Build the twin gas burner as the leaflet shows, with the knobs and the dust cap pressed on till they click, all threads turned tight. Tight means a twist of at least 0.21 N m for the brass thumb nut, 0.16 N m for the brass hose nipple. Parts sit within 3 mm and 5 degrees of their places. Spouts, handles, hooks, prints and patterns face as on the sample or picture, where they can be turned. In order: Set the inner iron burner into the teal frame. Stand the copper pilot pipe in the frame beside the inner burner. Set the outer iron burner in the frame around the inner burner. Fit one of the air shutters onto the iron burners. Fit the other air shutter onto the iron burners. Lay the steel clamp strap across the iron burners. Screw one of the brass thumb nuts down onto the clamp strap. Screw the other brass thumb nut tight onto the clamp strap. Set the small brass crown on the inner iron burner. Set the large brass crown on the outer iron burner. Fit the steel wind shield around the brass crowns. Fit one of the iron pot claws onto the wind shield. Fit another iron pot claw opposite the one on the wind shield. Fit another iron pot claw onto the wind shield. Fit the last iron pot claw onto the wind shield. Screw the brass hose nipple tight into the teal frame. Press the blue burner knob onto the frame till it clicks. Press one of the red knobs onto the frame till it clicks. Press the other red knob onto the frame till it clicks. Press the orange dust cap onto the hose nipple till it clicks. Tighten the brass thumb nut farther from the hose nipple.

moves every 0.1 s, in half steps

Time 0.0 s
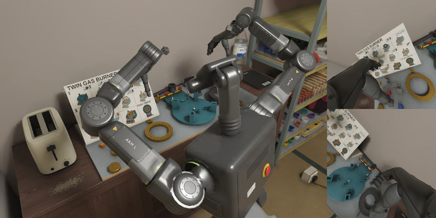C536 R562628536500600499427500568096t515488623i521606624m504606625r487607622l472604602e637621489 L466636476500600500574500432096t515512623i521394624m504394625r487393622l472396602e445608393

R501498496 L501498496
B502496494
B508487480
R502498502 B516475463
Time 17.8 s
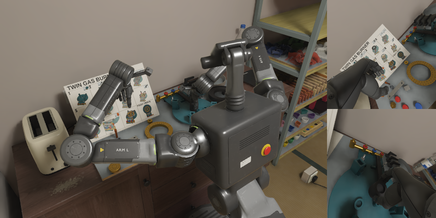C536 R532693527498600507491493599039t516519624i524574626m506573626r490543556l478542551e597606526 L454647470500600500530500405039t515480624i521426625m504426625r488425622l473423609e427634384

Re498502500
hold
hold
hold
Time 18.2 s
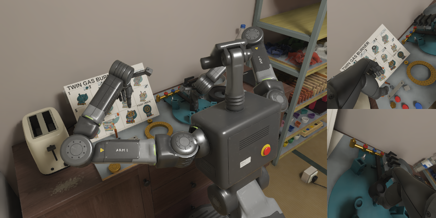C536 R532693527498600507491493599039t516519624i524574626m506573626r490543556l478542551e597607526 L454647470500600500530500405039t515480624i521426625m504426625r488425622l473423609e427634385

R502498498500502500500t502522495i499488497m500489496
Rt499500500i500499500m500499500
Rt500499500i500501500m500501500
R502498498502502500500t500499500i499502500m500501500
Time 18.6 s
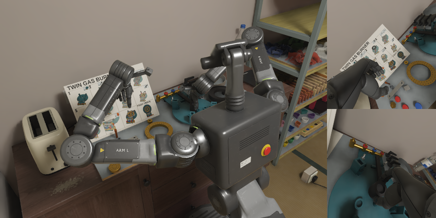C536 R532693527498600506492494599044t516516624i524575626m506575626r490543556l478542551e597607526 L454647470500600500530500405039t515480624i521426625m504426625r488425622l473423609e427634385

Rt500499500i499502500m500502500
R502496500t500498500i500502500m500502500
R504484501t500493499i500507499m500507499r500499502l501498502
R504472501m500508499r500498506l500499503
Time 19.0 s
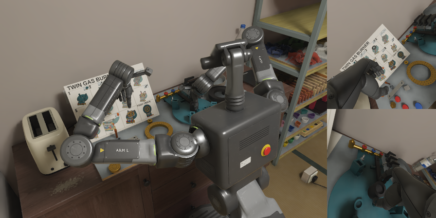C536 R532691527498600507492493599053t515512624i524581625m506580626r490542557l478541552e597606526 L454647470500600500530500405039t515480624i521426625m504426625r488425622l473423609e427634385

R502466498500498502500t500496500l501498505
R502468498m500502500l500499503e514480488
R502478498500498500500r500500502e508484491
Rt500501500r500500502l500500502
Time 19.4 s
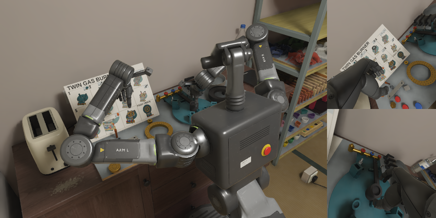C536 R532686527498600507491493599059t515509624i524583625m506584625r490541563l478540556e600603524 L454647470500600500530500405039t515480624i521426625m504426625r488425622l473423609e427634385

Rr500500502
R502498500r500500502
Rr500500502l501500501
Lt500502500i500498500
Rl500500501 Lt500508501i501490502m500495501r500506498l500502500
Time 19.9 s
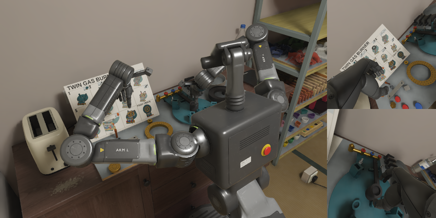C536 R532686527498600507491493599058t515510624i524583625m506584625r490541565l479540558e600603524 L454647470500600500530500405040t515480624i521426625m504426625r488425622l473423609e427634385

Lt500519502i502480502m501484502r500520487l502516497
Rl500499501 Lt500526500i502474499m502475501r502534464l506534481
Lt500522497i502480497m502475499r503527456l506533463
Lt500513497r502511466l504519459
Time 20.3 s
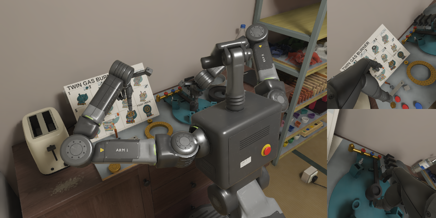C536 R532686527498600507491493599058t515510624i524583625m506584625r490541566l478539560e600603524 L454647470500600500530500405092t515506625i523398626m506401627r490460586l478457588e427634385

Ll501505475
Lr500500495l500500491
Lr500500498l500500498
R504488501 L500502500500502500500t500495501i500508501m500505500r500499496l500499496
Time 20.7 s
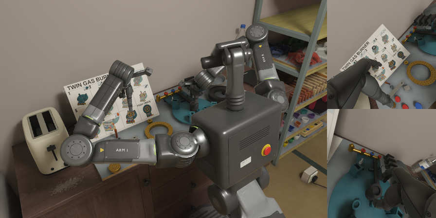C536 R532686527498600507491493599058t515510624i524583625m506584625r490541566l478539560e600603524 L454647470500600500530500405096t515512623i524394624m506394625r490461570l479462563e427634385

R508470501 L493508503t500489501i500514501m500511500
R523452508500498500500 L489514504t500488501i500513500m500512500
R548440518498494500500 L489518504t500487500i500511500m500512500
R570436529498492500500 L487524506500502502500t500488500i500512500m500512500
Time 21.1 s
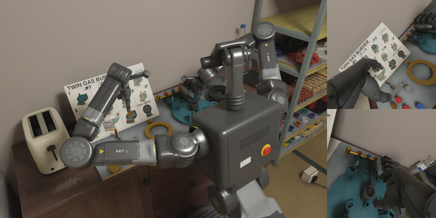C536 R536678529498600506489494599058t515510624i524583625m506584625r490541566l478539560e610601522 L451650471501600500529500404074t515498624i524411625m506408625r490460567l479461560e427636383

R581436535496490497500e632530487 L482530509500504502500t500487500i500512500m500512500
R585438537496488497500e631550484 L474538510t500488500i500512500m500512500
R585440537496488497500e622566485 L472542511500502500500t500489500i500512500m500512500
R587440538498490498500e612566477 L470542511500504500500t500490500i500505500m500512500
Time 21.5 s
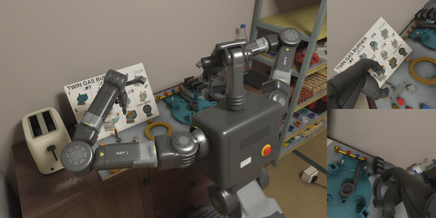C536 R553665536498600503481496598058t515510624i524583625m506584625r490541566l478539560e637610519 L446658473500600500527500404043t515483624i524427626m506424626r490460567l479461560e427639381

R587442538498490498500e594570476 L470542511t500491500i500506500m500505500
R585440537496488497500e580564471 L470544511500504500500t500497500m500505500
R581442535496490497500e564552471 L472542511t500497500
R570448529498492498500e547544478 L470542511502502500500t500496499i500503499m500504499r500500499
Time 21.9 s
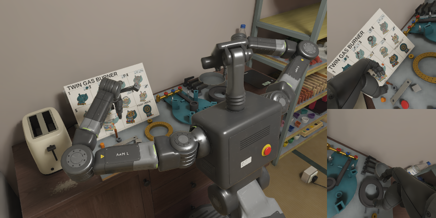C536 R570653544499600501474499597058t515510624i524583625m506584625r490541566l478539560e654623514 L440667476500600499524499403029t515476624i524433626m506432626r490460567l479461560e427642379

R549456521498494498500e524530490 L470540511502504500500t501485496i499508498m500508497r500500497l500499498
R527470511e509510495 L470542511t500499500i500499500m501500500r499500500l500499500
L470542511500502500500i500497501m500497501r500500501l500500501
L474538508500502502500
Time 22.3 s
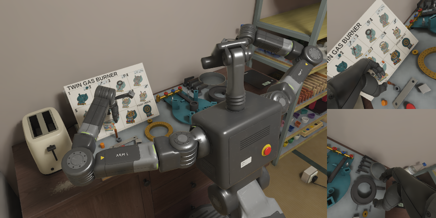C536 R577647547500600500471500596058t515510624i524583625m506584625r490541566l478539560e658626512 L433676478500600500522500402022t515471624i524434625m507434625r490460566l479460559e427645378

L485530503
L493522503
L496520501
L498514500
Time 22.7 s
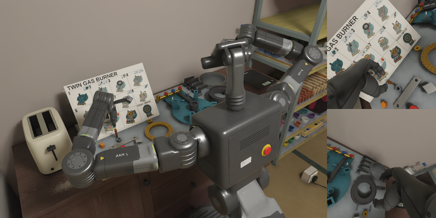C536 R577647547500600500471500596058t515510624i524583625m506584625r490541566l478539560e657626512 L431682479500600500521500402025t515473624i524433625m506432625r490460566l479461560e427646378

hold
L500500500
hold
L500498498500502500500
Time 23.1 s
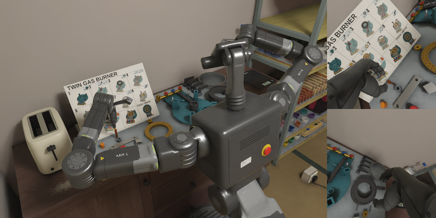C536 R577647547500600500471500596058t515510624i524583625m506584625r490541566l478539560e657626512 L431683479500600500521500402025t515473624i524433625m506432625r490460566l479461560e427647378

hold
hold
L502498500
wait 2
R500498500 L500498498
hold
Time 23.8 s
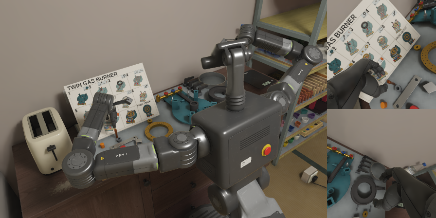C536 R577647547500600500471500596058t515510624i524583625m506584625r490541566l478539560e657626512 L431683479500600500521500402025t515473624i524433625m506432625r490460566l479461560e427647378

hold
hold
L500510498
L500524500
L502534500
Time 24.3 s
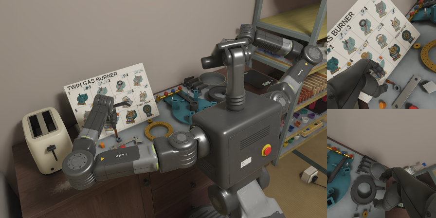C536 R577647547500600500471500596058t515510624i524583625m506584625r490541566l478539560e657626512 L430686479500600500521500402025t515473624i524433625m506432625r490460566l479461560e428647378

L502534498t500497500i500503500m500503500
L500532498t500495500i500505500m500508500e501500494
L500528498t500495500i500506500m500510500
L500514498t500496500i500506500m500505500
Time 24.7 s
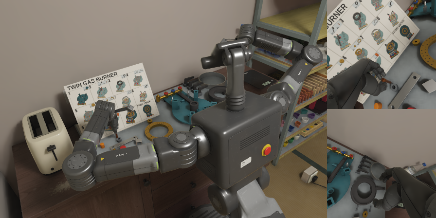C536 R577647547500600500471500596058t515510624i524583625m506584625r490541566l478539560e657626512 L431693479500600500521500402013t515468624i524439626m506441625r490460566l479461560e428648377

Lt500496500i500506500m500503500
L500498500t500496500i500504500m500502500
Lt500499500m500501500
Lt500495499i500503499m500503499r500500499l500500499
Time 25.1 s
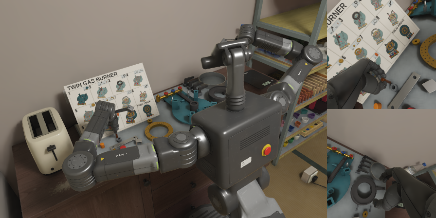C536 R577647547500600500471500596058t515510624i524583625m506584625r490541566l478539560e657626512 L431693479500600500521500402007t515465624i524443626m506443625r490460566l479461560e428648377

L500496498t501491497i499505498m500505498r500500497l501500497
R500498498 L500484498t501490497i499506498m500506498
L500470498r500500497l501499497
L502462498t501491497m499506497r500500497
